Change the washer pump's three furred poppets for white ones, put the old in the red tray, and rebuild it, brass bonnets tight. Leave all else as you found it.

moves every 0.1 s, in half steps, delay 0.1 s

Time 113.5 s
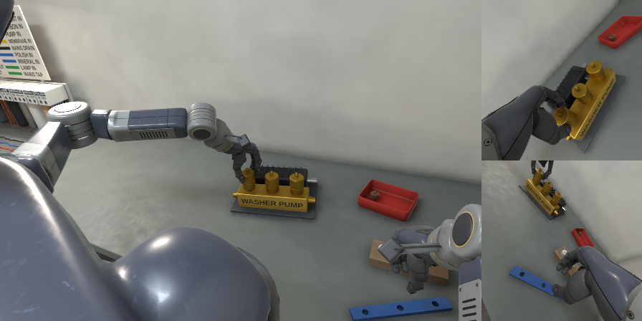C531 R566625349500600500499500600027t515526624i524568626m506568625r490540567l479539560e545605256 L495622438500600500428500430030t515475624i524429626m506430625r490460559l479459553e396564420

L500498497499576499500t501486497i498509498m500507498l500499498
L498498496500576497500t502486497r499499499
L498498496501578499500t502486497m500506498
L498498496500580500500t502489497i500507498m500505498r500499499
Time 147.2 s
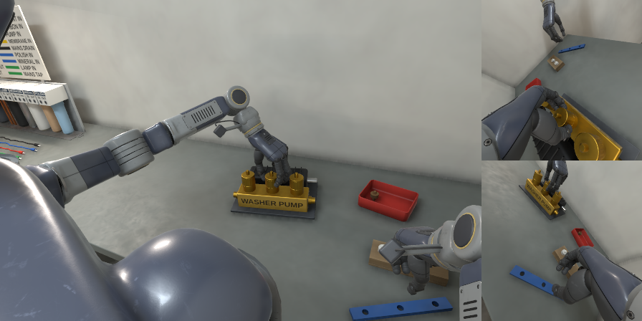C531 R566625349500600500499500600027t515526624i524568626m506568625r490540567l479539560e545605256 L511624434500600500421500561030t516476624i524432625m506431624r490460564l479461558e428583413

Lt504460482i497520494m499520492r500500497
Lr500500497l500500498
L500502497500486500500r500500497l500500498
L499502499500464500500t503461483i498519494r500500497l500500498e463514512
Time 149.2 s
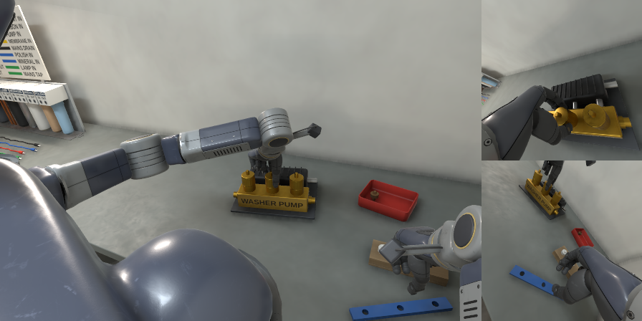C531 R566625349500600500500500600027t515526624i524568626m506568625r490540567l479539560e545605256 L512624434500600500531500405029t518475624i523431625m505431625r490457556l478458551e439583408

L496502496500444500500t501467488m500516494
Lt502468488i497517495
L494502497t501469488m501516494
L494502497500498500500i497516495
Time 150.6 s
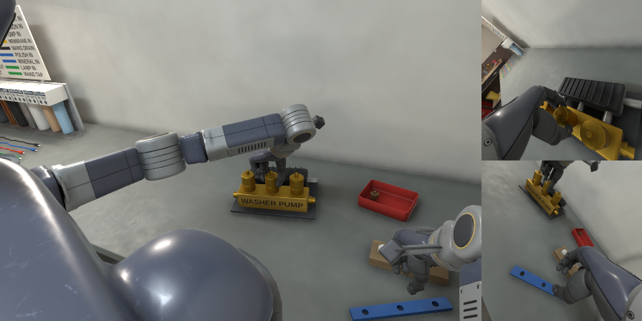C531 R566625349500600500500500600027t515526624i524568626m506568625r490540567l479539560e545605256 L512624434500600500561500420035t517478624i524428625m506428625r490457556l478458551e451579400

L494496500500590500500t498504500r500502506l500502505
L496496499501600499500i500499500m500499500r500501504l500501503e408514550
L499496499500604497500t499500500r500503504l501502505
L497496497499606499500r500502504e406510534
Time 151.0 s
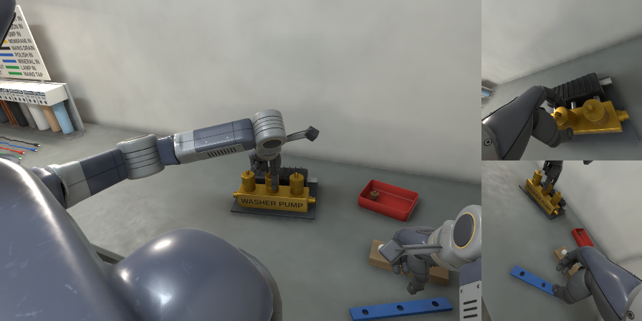C531 R566625349500600500499500600027t515526624i524568626m506568625r490540567l479539560e545605256 L511624434500600500500500400044t516482624i524423625m506423625r490459560l478459555e433584411

L497498497500606500500m501500500
L497496500501604499500l500500502e427510516
L499496501500598497500r500499502e445498511
L497496503499590499500
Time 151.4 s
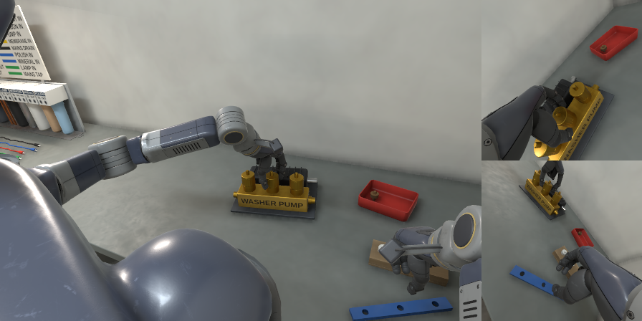C531 R566625349500600500500500600027t515526624i524568626m506568625r490540567l479539560e545605256 L511624433499600500428500431043t515482624i524424625m506424625r490461564l479461559e414586416

L497496503499586499500
L499496501499586499500
L499498501501586499500
L499498499501586499500t500495500i500505500m500505500
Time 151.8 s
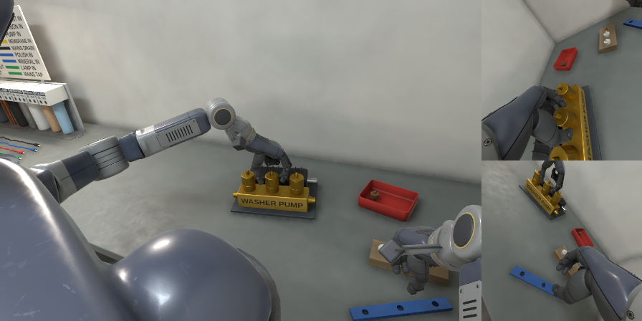C531 R566625349500600500500500600027t515526624i524568626m506568625r490540567l479539560e545605256 L511623434499600500400499492043t515482624i524424625m507424625r491460566l479461559e411587417

L499498499500586500500e568474490
L499498499500582500500i500505500m500505500
L499496499501554499500t499497500i500504500m500504500
L497498497501516499500t500495499m500502499
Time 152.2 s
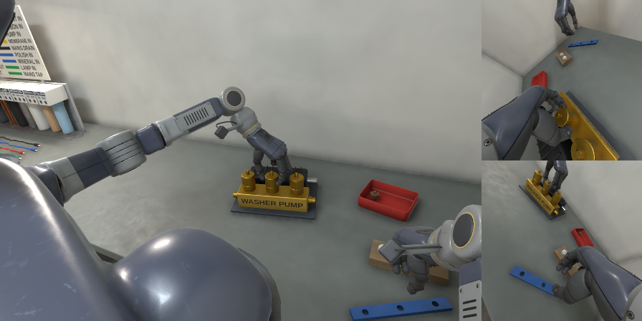C531 R566625349500600500500500600027t515526624i524568626m506568625r490540567l479539560e545605256 L511623434499600500415500553035t516479624i524429625m507429625r491460566l479461559e425582414

L494498500503472500500t501478495i498509498m499509497r500500498l500500498
L496498502500434500500t503465488i498515495m499515494r500500497l501500497
L497498500499416499500t503468489e428520514
L497498500501414499500t502471491i498515496r500500497l501499497
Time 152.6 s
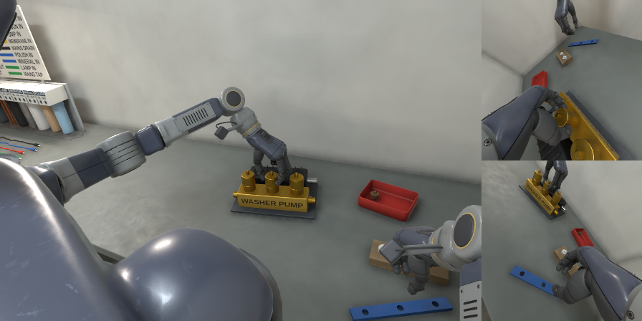C531 R566625349500600500499500600027t515526624i524568626m506568625r490540567l479539560e545605256 L511623434500600500405500531030t516476624i524432625m506431625r491460563l479461557e416586416

L499498499500414500500t502475493i498513497m500514496r499500497e462506505
L497496500499414499500t502479494i498511497m500511497l500500498
L497498500499414499500t502483496i498508498m500509498r500500497l500500498
L497498500500412500500t502488497i499506498m499507498l500500498
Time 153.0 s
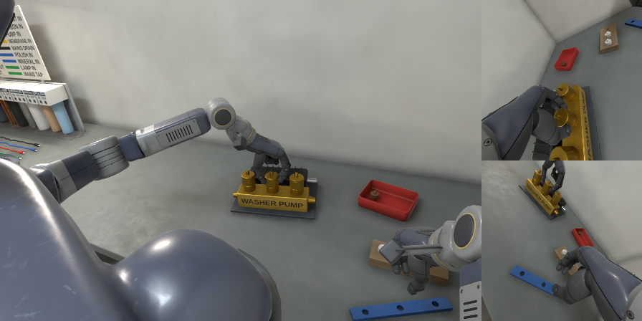C531 R566625349500600500500500600027t515526624i524568626m506568625r490540567l479539560e545605256 L512623434500600500403500475030t515476624i524432625m507430625r490460561l479460555e410586417

L496498499499406501500t502490498i499505499m499506498r500499497l500499498
L496498499500402500500t502492498i499505499m500505498l500499498e561484492
L496498499500396500500t501491499i499507499m500507498
L496500499499392501500t501488497i499508498m500509497r500499499l500499499e596486473
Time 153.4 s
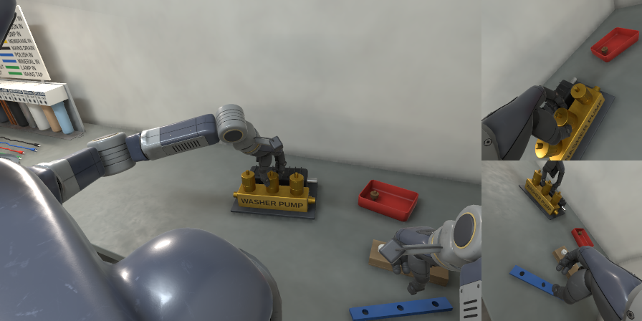C531 R566625349500600500500500600027t515526624i524568626m506568625r490540567l479539560e545605256 L512623434500600500451500413032t516476624i524430625m506430625r490459557l478459552e422583415

L496500499499392501500t501486497i499509498
L496498499499394501500t501487497r500498499e601482453
L494498497499402501500
L494500497500410500500t501489497i498506498m499507498
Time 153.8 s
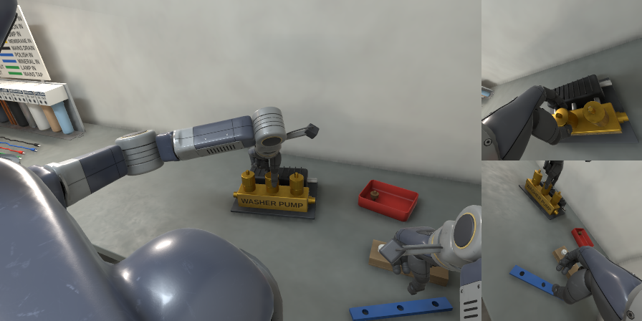C531 R566625349500600500500500600027t515526624i524568626m506568625r490540567l479539560e545605256 L512623434500600500521500402031t516477624i524431625m507430625r490458556l478458551e438580409

L496500496500440500500t500495499i499503499m500503499r500501500
Lt500501500i500499500m500499500
L496498496499526501500t500502500i501498500m500498500
L494498497499568501500t500503500i500497500m500497500e437514545
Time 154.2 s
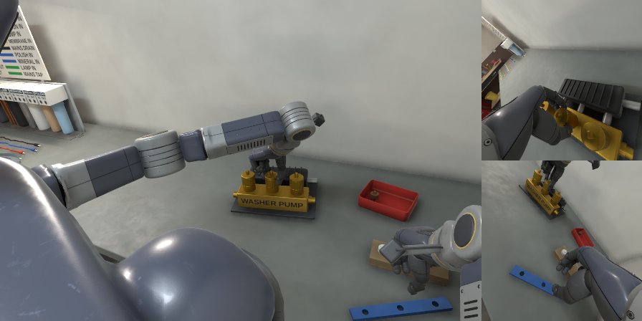C531 R566625349500600500499500600027t515526624i524568626m506568625r490540567l479539560e545605256 L512623434500600501561500421033t516477624i524430625m507429625r490458556l478458551e451578400

L496500499499590499500t500504500i500497500m500496500
L496502499499600499500i500496500r500502502l501502502e405512553
L499500499500604500500t499502500i500497500r500501506l500501503
L499498499500606500500i499498500r500500505l500502506
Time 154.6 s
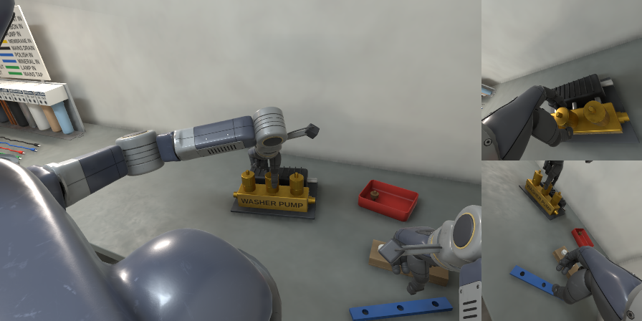C531 R566625349500600500500500600027t515526624i524568626m506568625r490540567l479539560e545605256 L511623434500600500502500400041t516481624i525426625m507425625r490459557l478459552e433581411

L497498497499606499500r500500503e410514524
L496498499499604499500r500500502l500500502
L497498500500600497500r500500502l501500502e439500511
L499498501500592497500
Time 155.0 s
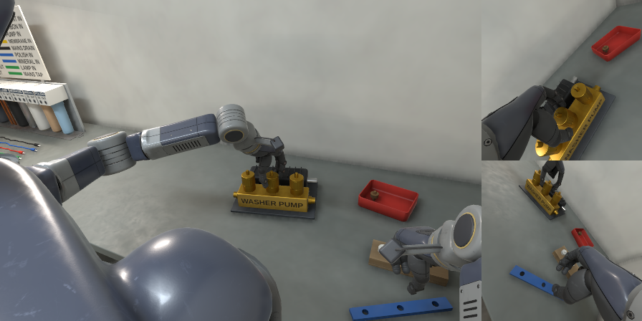C531 R566625349500600500500500600027t515526624i524568626m506568625r490540567l479539560e545605256 L511623433499600500429499430043t515482624i524424625m506425625r491460562l478461557e415584417

L497496503499586499500r500500502l500500502
L499498501499586499500r500500502l500500501
L499498501499586499500
L497500500500586500500t500495500i500505500m500505500r500500501
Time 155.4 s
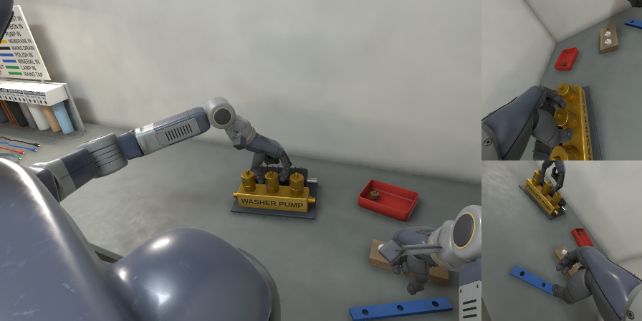C531 R566625349500600500500500600027t515526624i524568626m506568625r490540567l479539560e545605256 L511623434500600500400500491043t515482624i524424625m506425625r491460565l478461559e411585417

L499500499501586499500
L499498499501584499500i500505500m500505500
L497498497501556499500t500501500i500501500m500501500
L497498497501522499500t501488498i499505499m500505498r499500499
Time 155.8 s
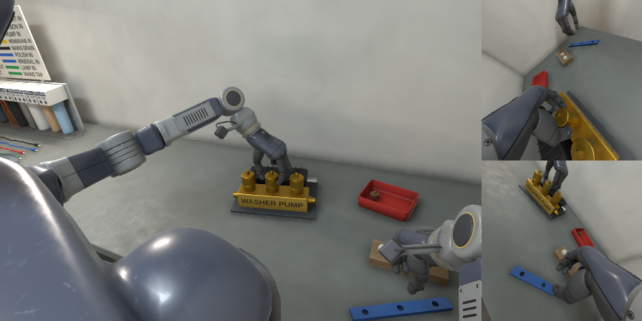C531 R566625349500600500500500600027t515526624i524568626m506568625r490540567l479539560e545605256 L511623434500600500415500553035t515478624i524429625m506429625r491460565l479461559e425583414

Lt502472492i499512497m499512495r499500497l500500497
Lt503464487i498516495m499516493r500500497l501500497
L499498499500498500500t502470489i499513496m499515494r500500497
L499498499501470501500t502472491i498514496m500515495r500500497l501499498e468506511
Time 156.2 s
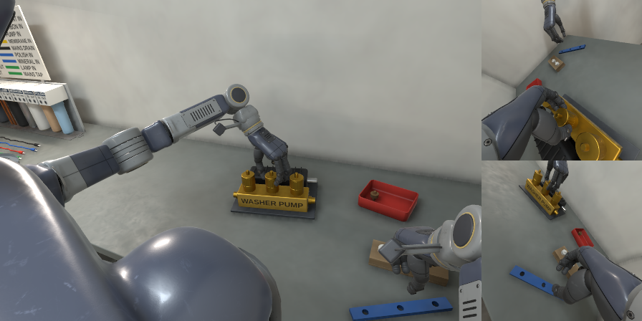C531 R566625349500600500499500600027t515526624i524568626m506568625r490540567l479539560e545605256 L511623434500600500421500561030t516475624i524432625m506431625r490460563l479461557e428581414

L499498499501434501500t502475492i499512497m500514496l500500498
L497496500499418499500t501478494i499510498m500511497r500500497l500500498
L496496499500414497500t501481495i499508498m500509497l500500498e437508511
L497498497500414500500t501485497i499506499m500507498r500499497l500499498
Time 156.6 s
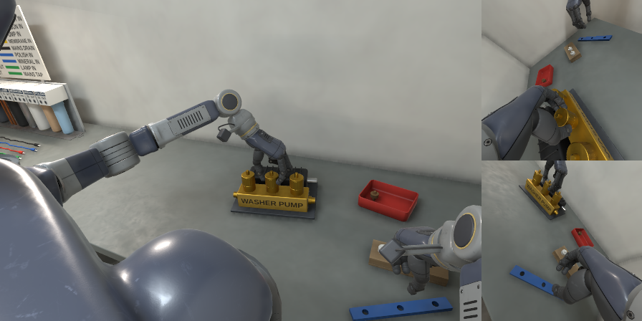C531 R566625349500600500500500600027t515526624i524568626m506568625r490540567l479539560e545605256 L511623434499600500403499525030t516476624i524432625m506431625r490460560l479460555e416585416

L497498497499414499500t500488497i499505499m500506498l500499498e477498503
L499498499499414499500t501490498l500499498
L497498500499412499500t502491498i499504499r500499499
L496498499499408501500t502490498i499505499l500499499
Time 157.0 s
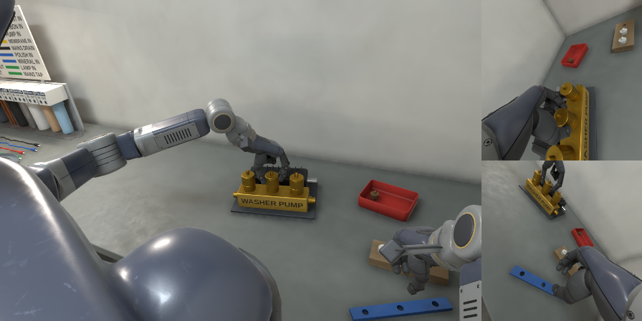C531 R566625349500600500500500600027t515526624i524568626m506568625r490540567l479539560e545605256 L512623434500600500408500461031t514476624i524431625m506430625r490459557l478459552e410584417

L496498499499402501500t502489498m500508498r500499499e559482493
L496498499500396500500t502488497i499507498r499499499
L496498499500392500500t502487497m500509497e593482475
L496498499499392501500t501487497r500499500
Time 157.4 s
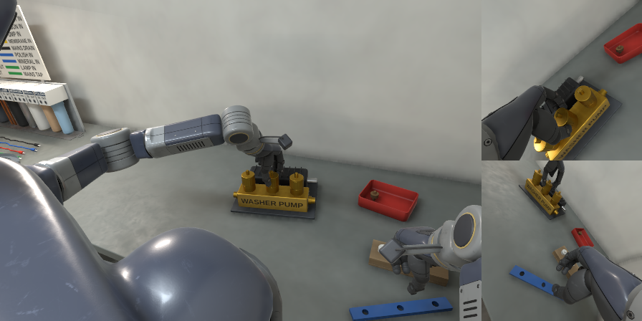C531 R566625349500600500500500600027t515526624i524568626m506568625r490540566l479539560e545605256 L512623434501600500458500409031t515476624i524431625m506430625r490458556l478458551e421581416

L496498499499394501500
L496498499499400501500t501485496i498508498
L496498499499408501500t501486497i498507499e591478440
L496498496500438500500t500494499i499503499m500504499
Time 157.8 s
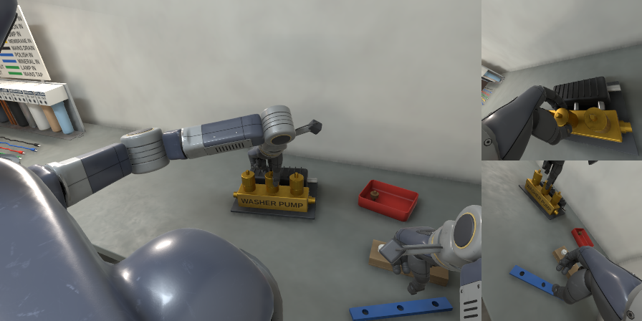C531 R566625349500600500500500600027t515526624i524568626m506568625r490540567l479539560e545605256 L512622434501600500536500407031t516476624i524431625m506430625r490457556l478458551e443579406

L496498496501476501500t500501500i501500500m500499500
L496498496500522500500t500502500i501498500m500498500
L494500497499564499500t500503500i500497500m500497500
L496500499499588499500t500504500i500497500m500497500
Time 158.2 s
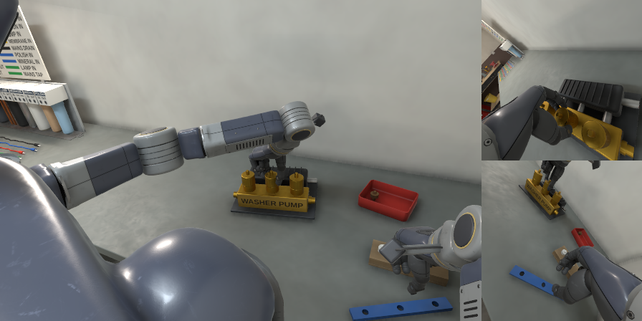C531 R566625349500600500499500600027t515526624i524568626m506568625r490540567l479539560e545605256 L512622434500600500555500416034t516477624i525429625m506428625r490457556l478458551e448577402

L497500500500600500500t500504500i500497500m500497500e409510551
L499500499500604500500r500501502l500501501
L497498497500606500500i499499500r500503503l501502503e405510536
L497498497499606499500t499501500i499499500r500503504l501502506
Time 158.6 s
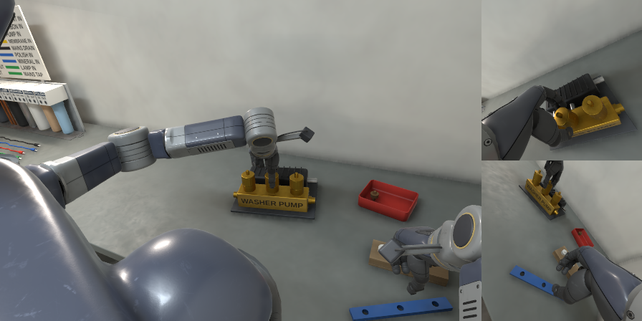C531 R566625349500600500500500600027t515526624i524568626m506568625r490540567l479539560e545605256 L512623434500600500484500401042t516482624i525426625m506425625r490457557l478458551e429580413

L497498500499604499500r500501506l500500504e421514516
L497498500500600497500l500500502e439500511
L497498500500592497500r500500502l500500502
L497496503500584497500r500500502
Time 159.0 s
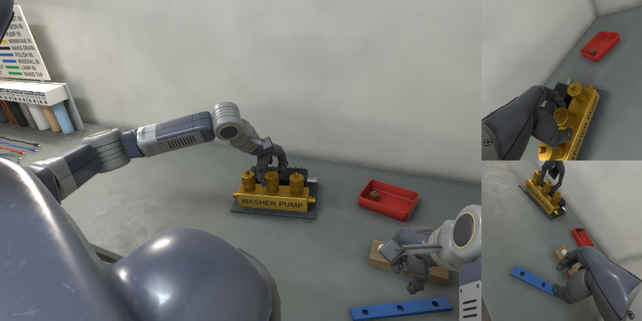C531 R566625349500600500499500600027t515526624i524568626m506568625r490540567l479539560e545605256 L511623433499600500418499442043t515482624i524425625m506425625r490460563l478460556e412582418

L499498501499582499500r500500502
L499498501500584500500l500500501
L497500500501586499500t500495500i500505500m500505500r500500501l501501502
L497500500501586499500r500500501
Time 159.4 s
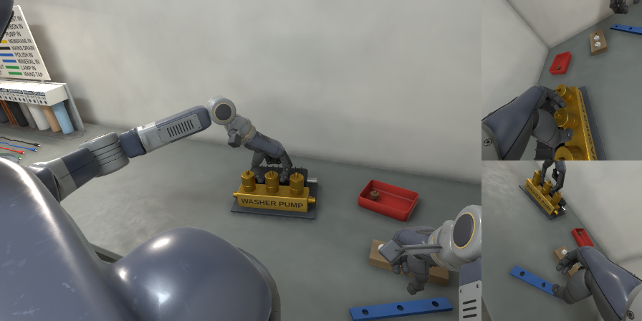C531 R566625349500600500500500600027t515526624i524568626m506568625r490540567l479539560e545605256 L511622434499600500400499503043t515482624i524425625m506425625r490460565l478460558e412584417

L499500499500586500500t500495500i500505500m500505500e583468486
L497498497500564500500t500496500i500504500m500504500
L497496497501528499500t500493499m500504499
L497498500501484499500t501479495i499508498m500509497r500500497l500500498
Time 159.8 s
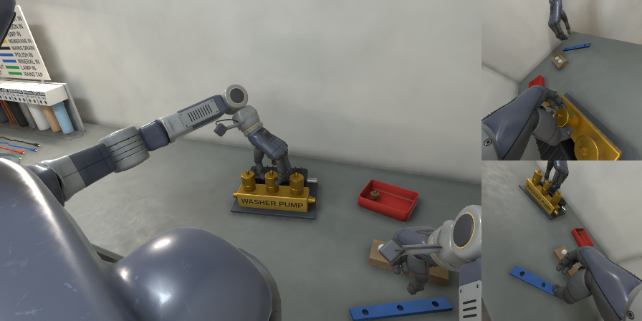C531 R566625349500600500500500600027t515526624i524568626m506568625r490540567l479539560e545605256 L512622434500600499419500558033t516478625i524431625m506430626r490460566l479461560e426580414

L496498502501442501500t502469489i498513496m500513494
L496498499500420500500t502474492i499510497m500511496r500500497l501500497
L497498500500416497500t501477493i499511497m499512496r500500497e435508513
L499496499500414500500t501480494r500500497l501499497
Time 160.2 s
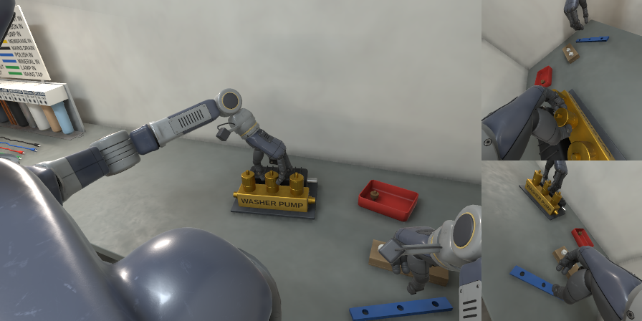C531 R566625349500600500500500600027t515526624i524568626m506568625r490540567l479539560e545605256 L511623434499600500404499528030t516475624i524432625m506430625r490460563l479461557e416584416

L499496499500414500500t501482495i499509498m500510497r500500497e476496505
L497498500499416499500t501485497i499507499m500509498r500500497l500500498
L496498499499416499500t501488497i499506499m500507498r500500497l500500498
L496498499500412500500t501489498i499505499l500500498e530476501
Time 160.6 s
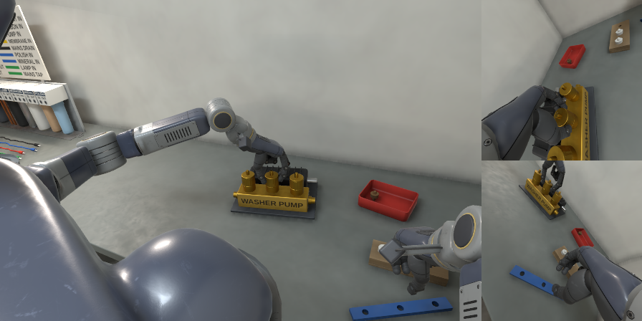C531 R566625349500600500500500600027t515526624i524568626m506568625r490540567l479539560e545605256 L512623434500600500407500464030t515476624i524432625m506430625r491460560l479460554e409583418

L497498500499408501500t501492499i499504499m500506498r499499498l500499498
L497498500499402501500t501493499
L496498499500396500500r500498499l500499499e590484478
L496498499500392500500
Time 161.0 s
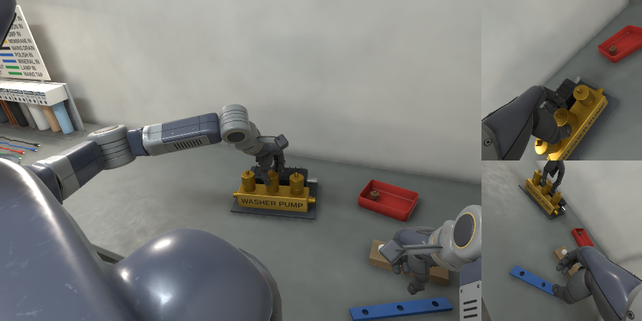C531 R566625349500600500500500600027t515526624i524568626m506568625r490540567l479539560e545605256 L512622434500600500451500413031t515477625i524431625m507430626r490459557l479460552e419580417

L496500499499392501500t502493498r500498500l500499500
L494498497499398501500e602488448
L496498496500406500500t501491498
L496500496500424500500t500494499i499503499m500504499
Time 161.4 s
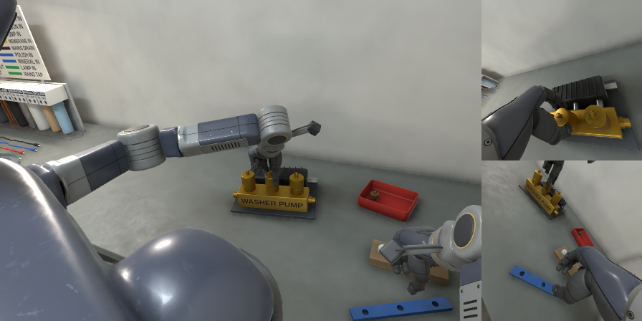C531 R566625349500600500500500600027t515526624i524568626m506568625r490540567l479539560e545605256 L512622434500600500530500405032t516477624i524431625m507430625r490457557l478458552e441577408

L496498496499460501500t500499500i500501500m500501500
L496498496499502501500t499501500i500499500m500499500
L497500497499548499500t499503500i500498500m500497500
L496500499499580499500t499504500i500497500m500497500e423508554
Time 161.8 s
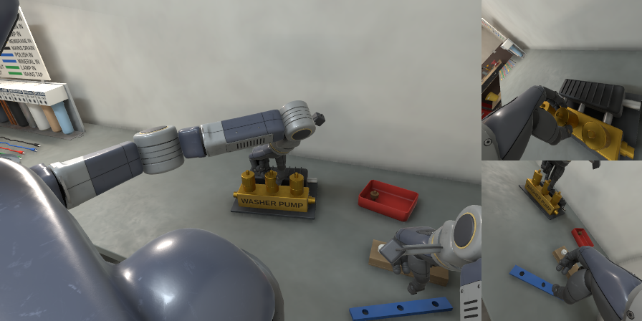C531 R566625349500600500499500600027t515526624i524568626m506568625r490540567l479539560e545605256 L512622434500600500558501419034t516477624i524430626m507429626r490457557l478458552e450576401

L496500499500596500500t500505500i500495500m500496500r500501501l500501501
L497500500500604500500t500503500r500500503l500500503
L499500499499606499500i499498500r500502506l501502505e400510540
L499498499499606499500t499500500r500501503l500501503
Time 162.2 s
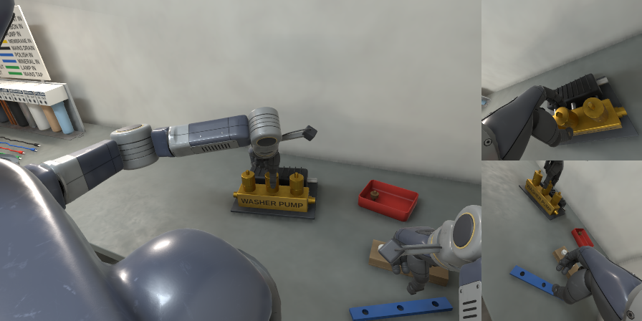C531 R566625349500600500500500600027t515526624i524568626m506568625r490540567l479539560e545605256 L511622434499600500492500400043t516482624i524424626m507424626r490458558l478459553e431578413

L496498499499602499500r500500502e417512520
L496498499499596499500r500500502l500500502e432506513
L497496500500590497500e451500508
L499496501500584497500r500500502
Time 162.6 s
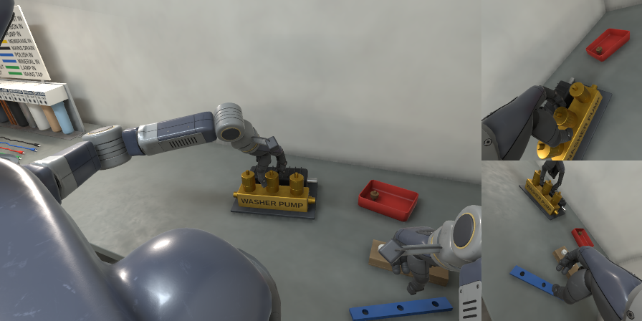C531 R566625349500600500500500600027t515526624i524568626m506568625r490540567l479539560e545605256 L511622433499600500424499435044t515482624i523424626m507424626r490459562l478460557e413580418

L500498503499582499500r500500502l500500501
L499498501499582499500
L497498500501582499500r500501501l501500501
L497500500501584499500t500495500i500506500m499506500r500501501l501501501
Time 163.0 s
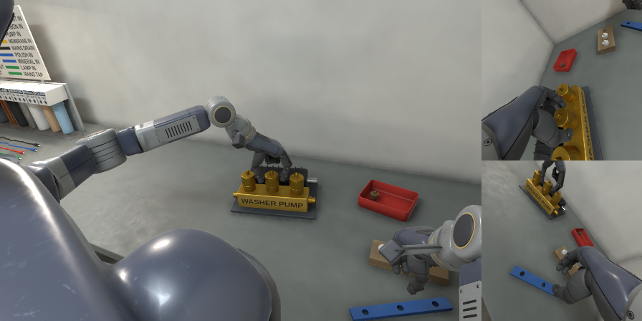C531 R566625349500600500500500600027t515526624i524568626m506568625r490540567l479539560e545605256 L511622433499600500400499493044t515482624i523424626m507424626r490459565l478460558e410583418

L497500500500586500500
L497500500500582500500t500495500i500506500m500506500
L500498497501552499500t500496500m500501500
L497498497501520499500t501491498i500506499m500505498r500500499
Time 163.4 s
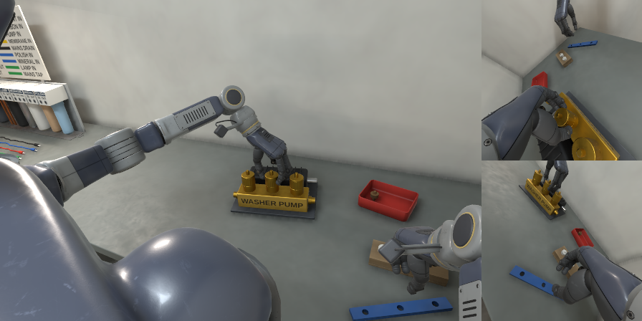C531 R566625349500600500500500600027t515526624i524568626m506568625r490540567l479539560e545605256 L511622434500600499416500554034t515478624i524429626m506429626r490460566l479461559e425581415

Lt501479494i499510497m500510496r500500497l500500498
Lt502474492i499512496m500512495l501500497
L499498499500494500500t501480494i499510497m500510496r500500497e497492503
L497498500501466501500t501482496i498509498r500500497l501499497
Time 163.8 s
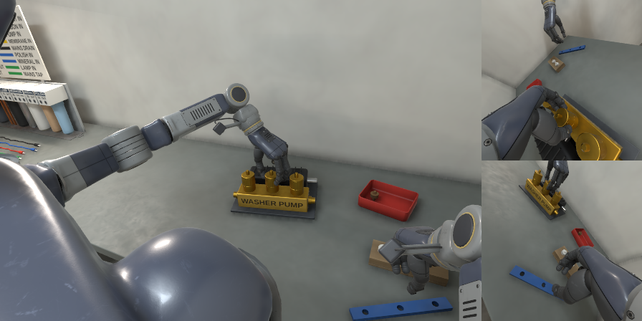C531 R566625349500600500499500600027t515526624i524568626m506568625r490540567l479539560e545605256 L511622434500600500421500561030t515476624i524432625m506431625r490460564l479461558e427580414

L497496500501434501500i498508498m499508497r500500497
L496496499500418500500t502483496i498507498m499508498r500500497l500500498
L496496499500414497500t502484496i499507498m500507498r500500497l500500498e438504513
L497498500500414497500t501486497l500500498
